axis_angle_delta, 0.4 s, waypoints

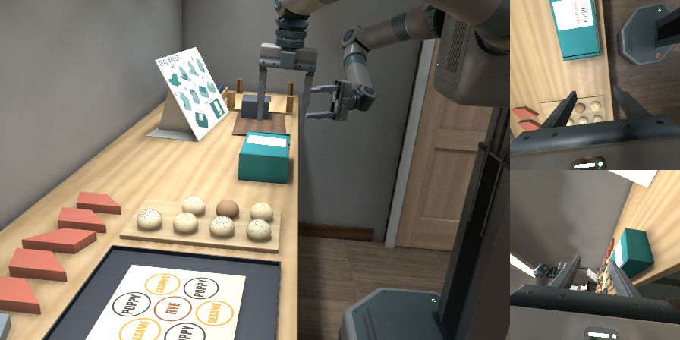R 479 -135 175, 77 63 3, 3 1 -100, 70. L 566 199 213, 4 0 -100, -100 3 -4, 90. Base. Camera 582 1232 489, 4 -93 -37, -100 -6 5

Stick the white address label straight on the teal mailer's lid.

done
